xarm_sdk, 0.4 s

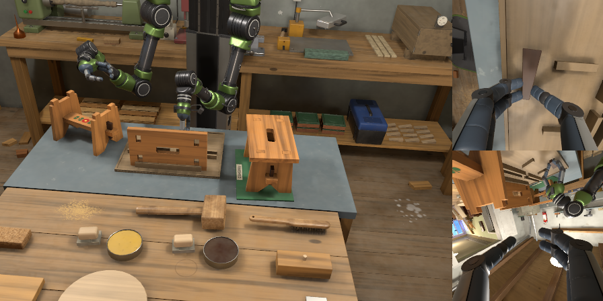R 533 -259 1124, 39 91 -10, -91 40 11, 36, tips 0 -27 146, 12 26 147, -12 26 146. L 512 86 904, 0 0 -100, 98 20 0, 10, tips 0 13 144, 12 -15 146, -12 -14 146. Base. Camera 1951 661 1882, -80 -21 -57, -28 96 4
right.set_servo_cartesian([532.8, -259.0, 1123.8, 133.2, 81.6, -160.2])
right.set_gripper_position(242)
right.move_thumb(0.0, -27.2, 145.7)
right.move_index(11.5, 25.7, 146.6)
right.move_middle(-11.5, 25.9, 146.4)
left.set_servo_cartesian([512.0, 85.8, 904.1, 179.9, -0.1, 101.5])
left.set_gripper_position(65)
left.move_thumb(0.0, 12.5, 144.1)
left.move_index(11.5, -14.9, 146.0)
left.move_middle(-11.5, -13.6, 145.8)
base.move(0.0, 0.0, 0.0)

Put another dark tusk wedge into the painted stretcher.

right.set_servo_cartesian([532.8, -237.3, 1124.0, 133.3, 81.6, -160.1])
right.set_gripper_position(241)
right.move_thumb(0.0, -27.5, 145.8)
right.move_index(11.5, 26.1, 146.7)
right.move_middle(-11.5, 25.8, 146.4)
left.set_servo_cartesian([513.4, 83.2, 930.5, 180.1, 1.6, 103.0])
left.set_gripper_position(0)
left.move_thumb(0.0, -2.0, 137.4)
left.move_index(11.5, -2.4, 141.4)
left.move_middle(-11.5, -1.9, 141.4)
